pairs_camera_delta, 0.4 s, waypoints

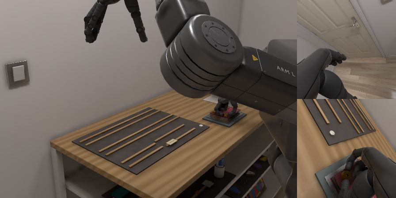R 377 82 1525, 0 94 35, -99 -6 15, 11, tips 15 29 106, 22 66 108, 7 44 70, -10 41 62, -22 41 56. L -70 -142 710, 0 94 35, 100 3 -8, 96, tips 15 12 123, 21 -106 124, 4 -106 125, -13 -107 122, -28 -104 102. Base. Camera 646, 0 -94 -35

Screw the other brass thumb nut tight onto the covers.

R: position x=+1 y=-1 z=+0 rotation rx=-0.3 ry=+0.1 rz=-0.4 grip=-11 thumb thumb_x=-7 thumb_y=+8 thumb_z=-1 index index_x=+5 index_y=-9 index_z=-1 middle middle_x=+0 middle_y=+0 middle_z=-1 ring ring_x=+0 ring_y=+0 ring_z=-1 little little_x=+0 little_y=+0 little_z=+0 | L: position x=+0 y=+0 z=+0 rotation rx=-0.1 ry=+0.0 rz=+0.0 | base forward=+0 left=+0 turn_left=+0.0
